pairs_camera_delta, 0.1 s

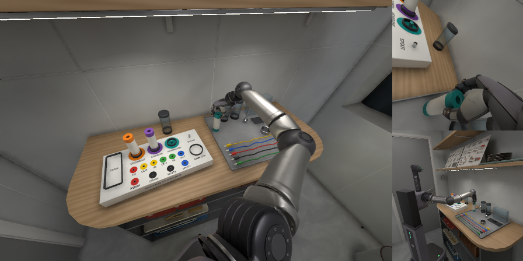R 118 -82 720, 0 71 70, -80 -42 43, 31, tips 13 16 104, 20 59 105, 5 60 105, -8 34 53. Base. Head -43 45. Camera 1411, 0 -71 -70

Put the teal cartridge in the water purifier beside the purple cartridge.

position x=-11 y=-14 z=-22 rotation rx=+0.1 ry=+0.0 rz=+0.0 grip=-15 thumb thumb_x=+1 thumb_y=+14 thumb_z=-2 index index_x=-1 index_y=-5 index_z=-1 middle middle_x=+0 middle_y=-7 middle_z=-1 ring ring_x=+0 ring_y=+0 ring_z=-2 | base forward=+0 left=+0 turn_left=+0.0
